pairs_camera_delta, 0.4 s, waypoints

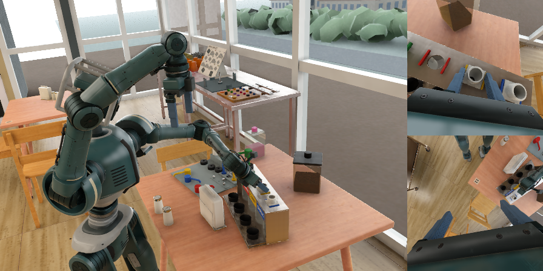R -63 -58 1033, 8 92 38, 30 -39 87, 110. L 253 220 1514, 67 55 50, 37 33 -87, 45. Base. Camera 1804, -8 -92 -38

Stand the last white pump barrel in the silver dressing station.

L: position x=-1 y=-12 z=-5 grip=+2 | base forward=+0 left=+0 turn_left=+0.0
